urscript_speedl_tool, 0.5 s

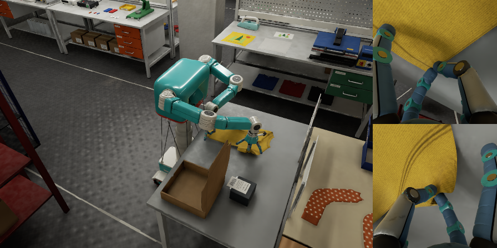R 374 1272 1193, -1 100 0, -48 -1 -88, 0, tips 0 -5 124, 77 0 121, 0 8 124, -85 0 117. L 128 1296 1371, -4 100 -6, 88 1 -48, 0, tips 0 6 122, 70 0 124, 0 -5 120, -73 0 124. Base. Camera 2131, -2 66 75, 100 3 0

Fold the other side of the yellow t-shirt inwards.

speedl(in_tool([0.000, 0.000, 0.000, 0.00, 0.00, 0.00]), a=5) # right
rq_move(255) # right
set_thumb([0.000, 0.000, 0.000]) # right
set_index([-0.003, 0.000, 0.000]) # right
set_middle([0.000, 0.000, 0.000]) # right
set_ring([0.000, 0.000, 0.000]) # right
speedl(in_tool([-0.007, 0.005, 0.010, 0.01, 0.10, 0.00]), a=5) # left
rq_move(171) # left
set_thumb([0.000, 0.035, 0.004]) # left
set_index([0.034, 0.000, -0.020]) # left
set_middle([0.000, -0.035, 0.006]) # left
set_ring([-0.036, 0.000, -0.025]) # left
set_base([0.000, 0.000, 0.000])
